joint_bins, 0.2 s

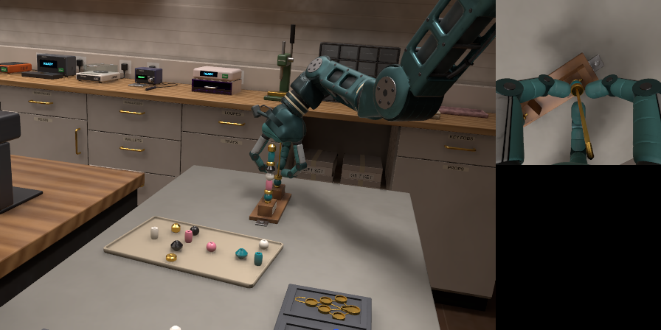R joints 63 32 66 38 -82 94, 375 -440 944, 5 -18 -98, -95 -32 1, 21, tips 0 -19 137, 16 9 136, -17 10 136. Torso joints 811. Camera 377 664 1265, 6 -96 -27, -99 -8 6

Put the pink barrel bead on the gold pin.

128 129 145 127 114 139 37 128 128 128 128 128 128 128 128 128 128
